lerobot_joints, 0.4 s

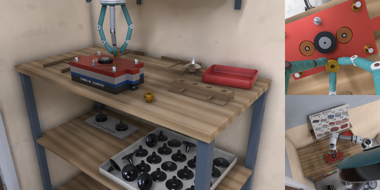R joints 106 22 -95 88 -82 89 -162, 541 19 94, -1 0 -100, 67 74 0, 22, tips 0 -17 199, 15 9 199, -15 9 199. Torso joints 251. Base. Camera 12 -693 311, 62 68 -39, 74 -68 -2
{"j1.pos": 106.0, "j2.pos": 21.9, "j3.pos": -94.8, "j4.pos": 88.2, "j5.pos": -82.0, "j6.pos": 88.9, "j7.pos": -161.9, "grip.pos": 13, "thumb_x.pos": 0.0, "thumb_y.pos": -17.2, "thumb_z.pos": 199.0, "index_x.pos": 15.4, "index_y.pos": 9.2, "index_z.pos": 199.1, "middle_x.pos": -14.8, "middle_y.pos": 9.1, "middle_z.pos": 199.0, "t1.pos": 250.7, "forward.pos": 0.0, "left.pos": 0.0, "turn_left.pos": 0.0}

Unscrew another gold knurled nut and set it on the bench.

{"j1.pos": 106.6, "j2.pos": 21.8, "j3.pos": -95.5, "j4.pos": 88.4, "j5.pos": -81.7, "j6.pos": 88.3, "j7.pos": -139.1, "grip.pos": 14, "thumb_x.pos": 0.0, "thumb_y.pos": -18.9, "thumb_z.pos": 199.2, "index_x.pos": 17.0, "index_y.pos": 10.1, "index_z.pos": 199.3, "middle_x.pos": -16.1, "middle_y.pos": 10.3, "middle_z.pos": 199.2, "t1.pos": 251.1, "forward.pos": -0.1, "left.pos": 0.1, "turn_left.pos": 0.0}
